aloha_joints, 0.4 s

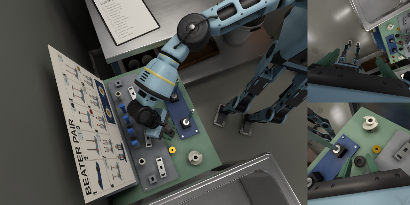R joints 65 55 -74 44 122 -78 -116, 456 -477 826, -1 59 -81, 100 2 0, 42. L joints 118 0 -71 85 -74 110 -90, 360 -61 1255, 0 0 -100, 0 -100 0, 110. Torso joints 503. Base. Camera 623 -480 1629, -31 -13 -94, -34 94 -1
[2.060, 0.001, -1.238, 1.478, -1.290, 1.920, -1.567, 1.00, 1.129, 0.960, -1.293, 0.768, 2.131, -1.365, -2.024, 0.38, 0.503, 0.000, 0.000, 0.000]

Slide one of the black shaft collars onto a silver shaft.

[2.059, 0.002, -1.238, 1.478, -1.290, 1.920, -1.567, 1.00, 1.107, 0.923, -1.285, 0.703, 2.131, -1.363, -2.064, 0.38, 0.503, 0.000, 0.000, 0.000]
